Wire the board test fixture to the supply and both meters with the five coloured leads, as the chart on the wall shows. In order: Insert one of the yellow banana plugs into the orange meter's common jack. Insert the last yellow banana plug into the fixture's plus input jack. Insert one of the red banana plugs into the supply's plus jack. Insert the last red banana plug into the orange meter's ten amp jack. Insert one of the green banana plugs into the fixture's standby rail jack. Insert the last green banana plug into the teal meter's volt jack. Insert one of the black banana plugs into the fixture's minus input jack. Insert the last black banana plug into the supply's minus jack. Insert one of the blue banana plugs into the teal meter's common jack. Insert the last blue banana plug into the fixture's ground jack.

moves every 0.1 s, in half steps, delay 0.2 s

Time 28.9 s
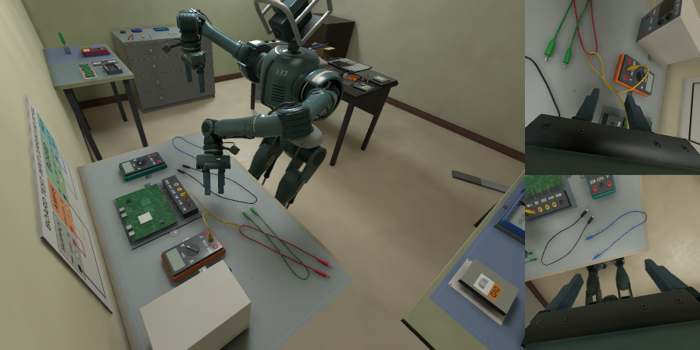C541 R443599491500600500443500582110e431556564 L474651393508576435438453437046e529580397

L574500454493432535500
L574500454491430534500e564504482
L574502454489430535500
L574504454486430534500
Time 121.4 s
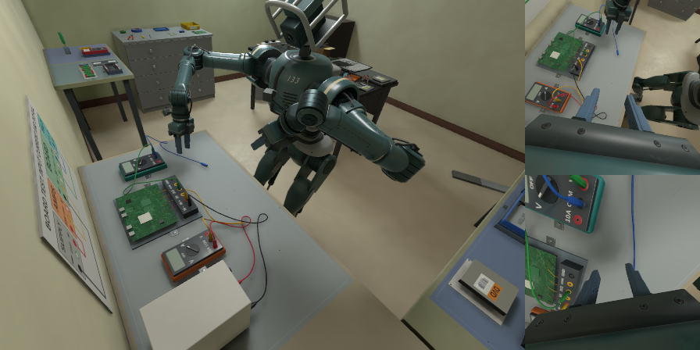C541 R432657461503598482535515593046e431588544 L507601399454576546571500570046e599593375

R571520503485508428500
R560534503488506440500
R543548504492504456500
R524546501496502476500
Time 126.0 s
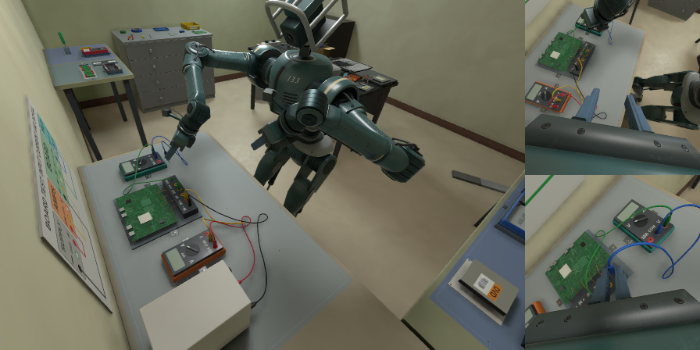C541 R423643431438578490493507599010e441575509 L507601399455576546571500570046e599593375

R497554499
R500548500
R501538502
R501528502
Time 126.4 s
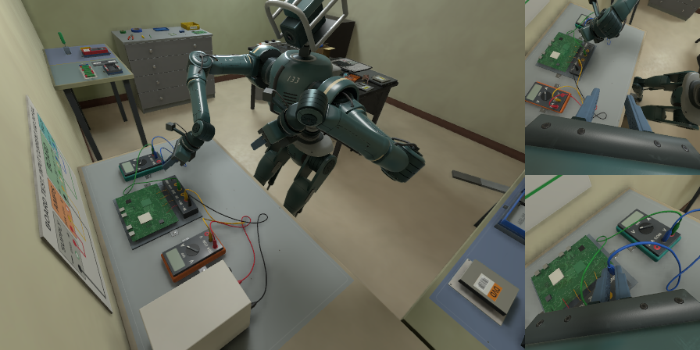C541 R421652428429570494491500600010e446581499 L507601399455576546571500570046e599593375

R500518500
R500510500
hold
hold
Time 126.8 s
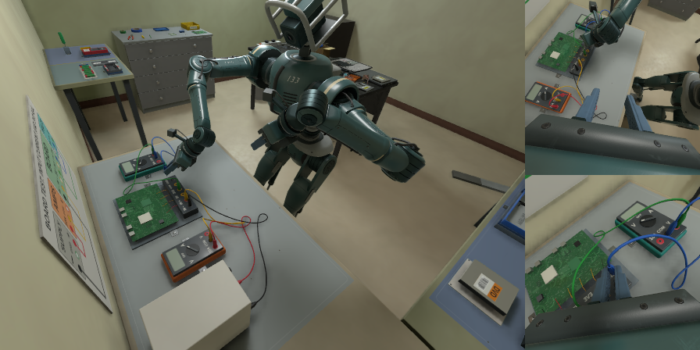C541 R421658429430571494491500600010e446585498 L507601399454576546571500570046e599593375

hold
R510504502
R520510502
R525514502
R523514503502500499500
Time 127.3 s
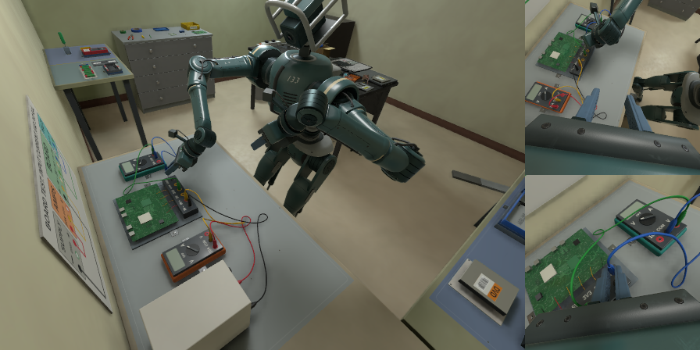C541 R423659429430571494491500600010e446585497 L507601399455576546571500570046e599593375

R514512503
R504512500
R496512500
R494510500
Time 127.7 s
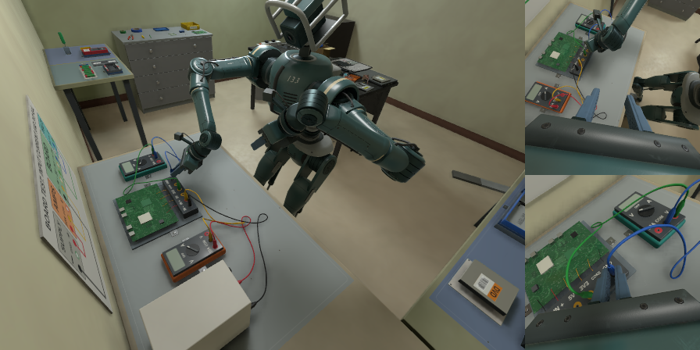C541 R426661429430571494491499600010e447586496 L507601399454576546571500570046e599593375

R496510500
R500512500
R501518502
R500524500
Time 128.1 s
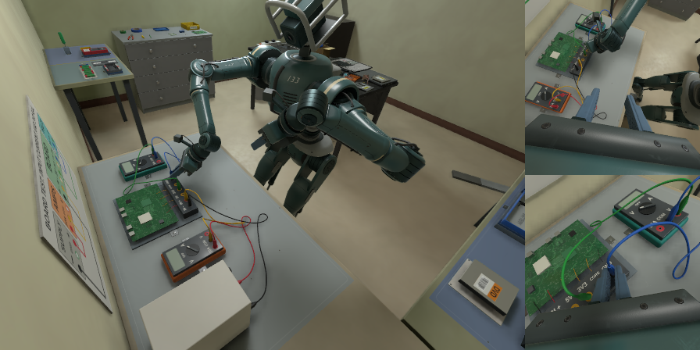C541 R426663429430571494491499600010e447588496 L507601399454576546571500570046e599593375

R500526500
R501530502
R501524502
hold
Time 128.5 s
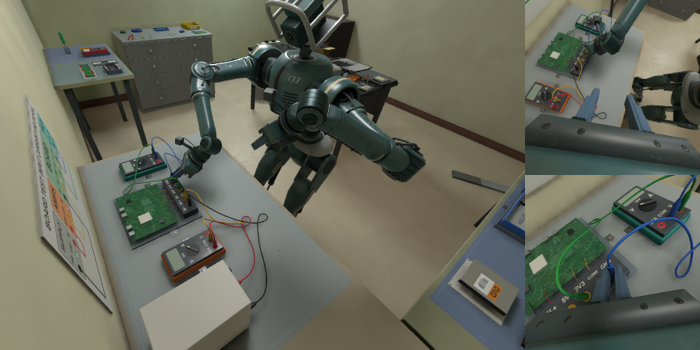C541 R426666429429570494491499600010e448590495 L508601399454576546571501570046e599593375

hold
R500518500
R500510500
R500504500
R500498500
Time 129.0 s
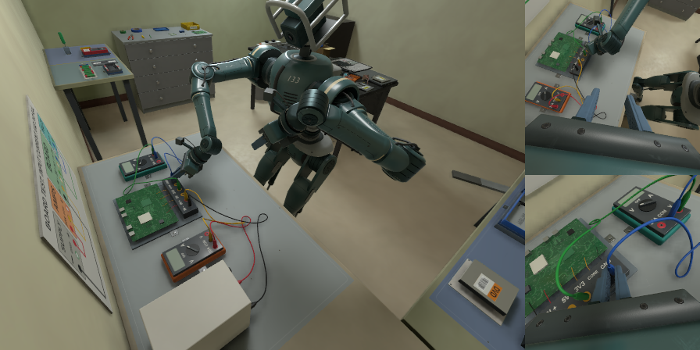C541 R426666429429570494491499600010e448590495 L507601399454576546571500570046e599593375

R500496500
hold
hold
R500498500500500500510
R500500500500500500508
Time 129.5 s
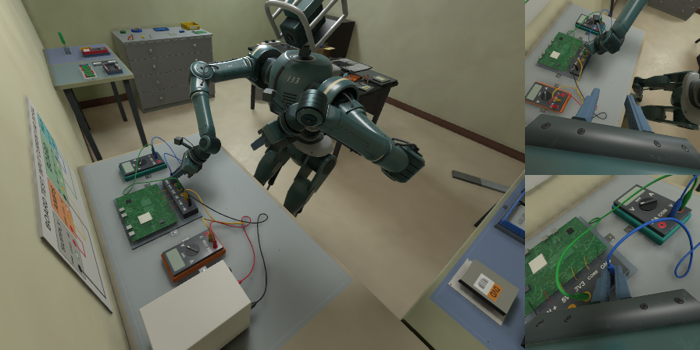C541 R426666429430571494491499600010e447589496 L507601399455576546571500570046e599593375

hold
R503502501
R507492501
R512480502
